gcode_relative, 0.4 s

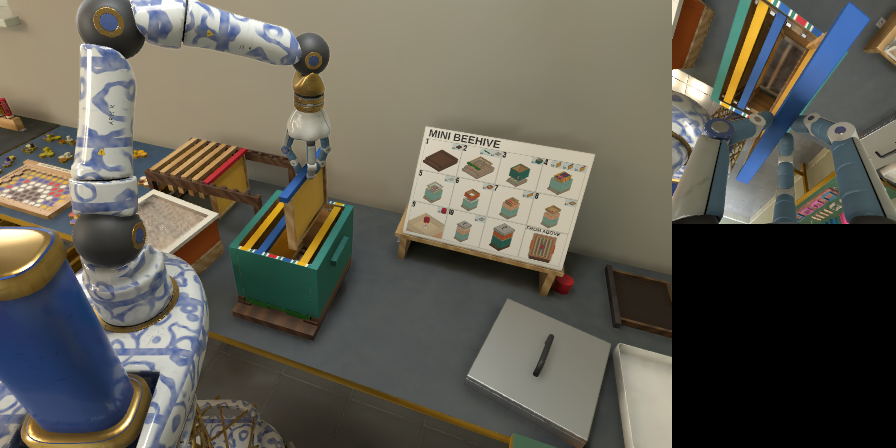R 301 -336 386, 2 5 -100, -36 -93 -5, 19, tips 0 -21 146, 12 10 145, -12 10 144. Base. Camera -522 -382 884, 78 -2 -62, -2 -100 0

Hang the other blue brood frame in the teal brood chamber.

G91 G1 X1.5 Y0.1 Z-5.4 A1.5 B-0.8 C0.0 S3.7
